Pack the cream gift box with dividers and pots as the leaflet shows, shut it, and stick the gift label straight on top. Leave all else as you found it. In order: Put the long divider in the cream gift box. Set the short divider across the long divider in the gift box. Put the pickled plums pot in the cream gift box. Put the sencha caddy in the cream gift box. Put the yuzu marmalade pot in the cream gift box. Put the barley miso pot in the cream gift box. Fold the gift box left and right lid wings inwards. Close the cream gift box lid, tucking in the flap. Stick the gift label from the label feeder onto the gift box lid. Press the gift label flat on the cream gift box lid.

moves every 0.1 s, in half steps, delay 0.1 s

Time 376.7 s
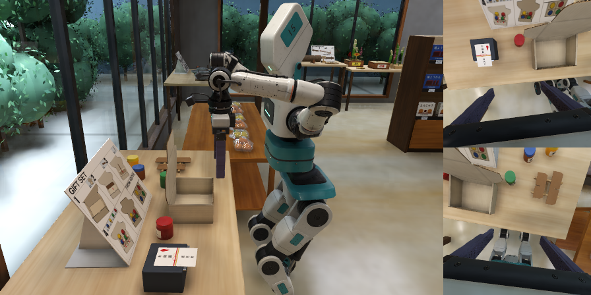C521 R498604593500600500494500600128e510548666 L501604476500600500494500600128e575549474

hold
R500496500 L500496500
R500482500e500482500 L500482500e500482500
R500466500e500464500 L500466500e500464500
R500454500e500456500 L500454500e500456500
R500448500e501456498 L500448500e499454502
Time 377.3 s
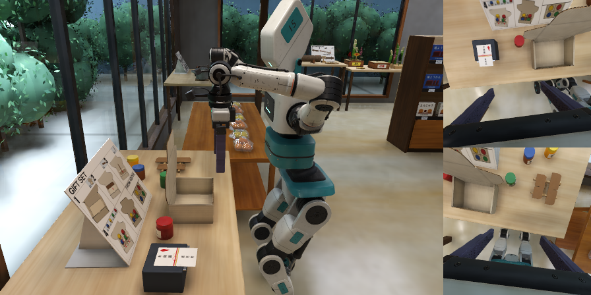C521 R498597593500600500494500600128e510542666 L501597476500600500494500600128e575543474

R500452500e501456498 L500450500e499456502
R500458500e500458500 L500458500e500458500
R500458500e500458500 L500460500e500458500
R500458500e500458500 L500460500e500458500
R500468500e499462502 L500468500e501462498
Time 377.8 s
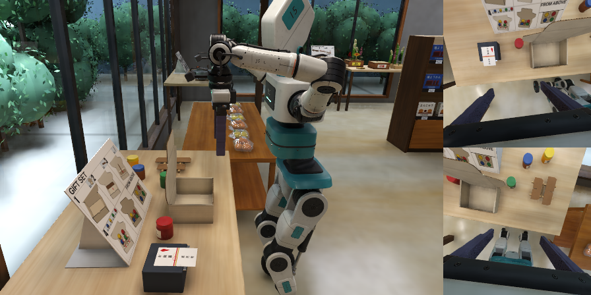C521 R498584593500600500494500600128e510529666 L501584476500600500494500600128e575530474

R500484500e497474503 L500482500e501474496
hold
hold
L500500500
hold
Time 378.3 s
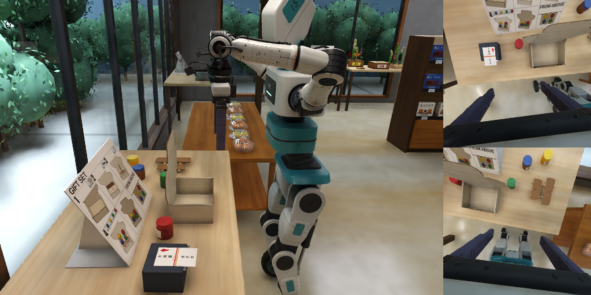C521 R498582593500600500494500600128e510526666 L501582476500600500494500600128e575527473

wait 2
L501500498
L504500495500498500500
L508500494502496501500
L512498492502494501500
L513500490502494501500e518504497
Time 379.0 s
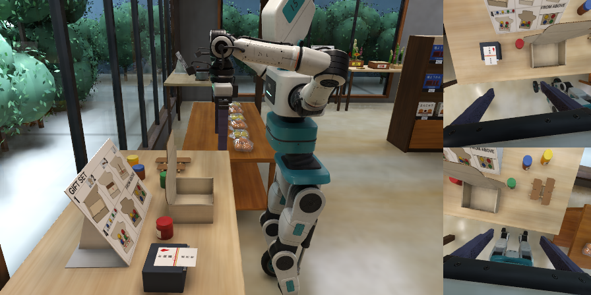C521 R498582593500600500494500600128e510526666 L503582474499600501491499600128e577529472

L515500489503494503500e521504497
L519500487503492503500e524510494
L520502485503490503500e525514492
L520504485505490504500e528516492
L520506488505490504500e528518492
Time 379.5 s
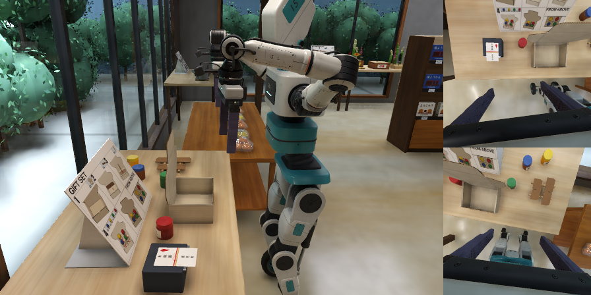C521 R498582593500600500494500600128e510526666 L508583470496600504483495598128e584532471

L522508489505490504500e528520492
L522512492506490502500e529524490
L521514494507490504500e525528489
L518516497510492503500
L516518503510492503500
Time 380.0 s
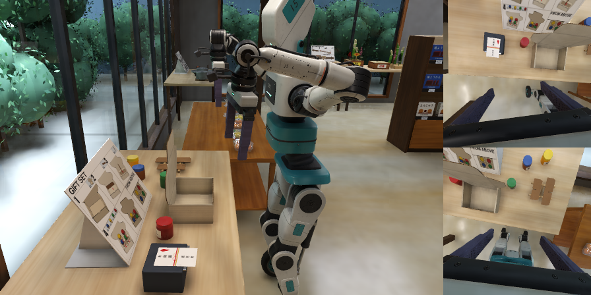C521 R498582593500600500494500600128e510526666 L513586469491599511474487596128e592540468

L512520507510492503500
L508520512510494503500e515538489
L504520517510496503500e507542488
L501522521510498503500e502544488
L497520526509500502500e496544489
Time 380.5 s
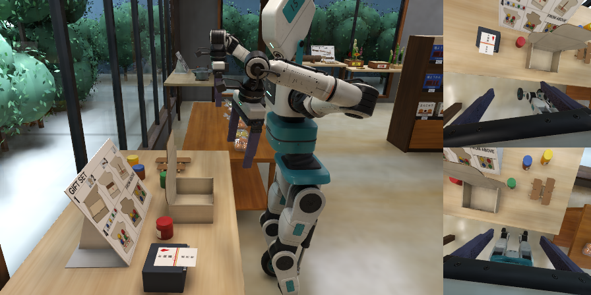C521 R498582593500600500494500600128e510526666 L515592472486597520470477592128e595551465

L490518531507502504500e492540491
L486516535507504504500e489542491
L484512538507504504500e479542491
L481508542507506504500e475534492
L480504546505508504500e472528493
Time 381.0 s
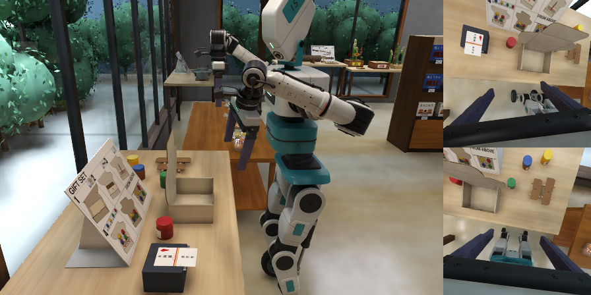C521 R498582593500600500494500600128e510526666 L511596483483595527474469592128e591561462

L479504547503508503500e468524494
L479502547503508503500e467516496
L482500547503510500500
L483496546502510501500
Re500500500 L483494546499510502500e466500500
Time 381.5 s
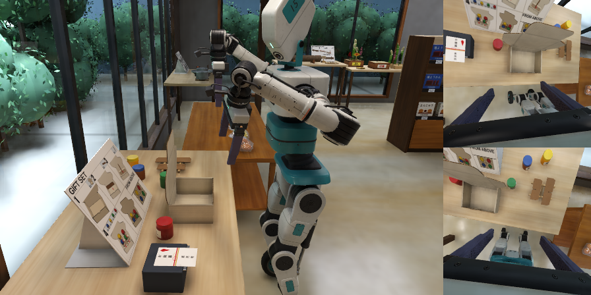C521 R498582593500600500494500600128e510526666 L506596496485594531483467593128e582567461

L484492544496510502500e466492503
Re500498500 L486488545493510502500e465486502
L489488538492508501500e469482506
L492486532492508501500e472480505
L493486528492508501500e475478505
